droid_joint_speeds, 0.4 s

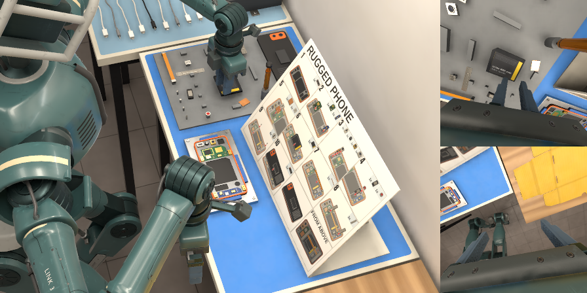R joints 104 81 -73 128 -68 113 -128, 300 -328 253, 0 0 -100, 0 -100 0, 110. L joints 75 51 -81 102 84 -89 70, 447 229 50, -6 -4 -100, 33 -94 2, 25. Torso joints 341. Base. Camera 233 -949 1360, 11 60 -79, 99 -14 2

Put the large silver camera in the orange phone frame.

[0.00, 0.00, 0.00, 0.00, 0.00, 0.00, 0.00, 0.00, 0.06, 0.23, -0.02, -0.62, 0.19, -0.01, -0.57, 0.77, -0.001, 0.000, 0.000, 0.000]
